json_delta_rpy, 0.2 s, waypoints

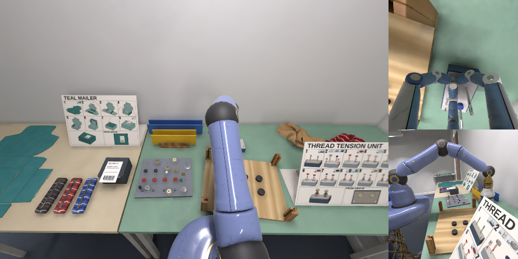R 575 -239 49, -2 -1 -100, 79 -61 -1, 9, tips 0 -13 132, 11 6 133, -11 6 132. Base. Camera 18 125 788, 69 -22 -69, -31 -95 0

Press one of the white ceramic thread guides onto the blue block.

{"arm": {"position": {"x": -0.2, "y": -0.9, "z": -4.3}, "grip": 0.00, "thumb": {"thumb_x": 0.0, "thumb_y": 2.1, "thumb_z": -1.4}, "index": {"index_x": -4.0, "index_y": -2.4, "index_z": -2.6}, "middle": {"middle_x": 2.8, "middle_y": -1.6, "middle_z": -1.8}}}
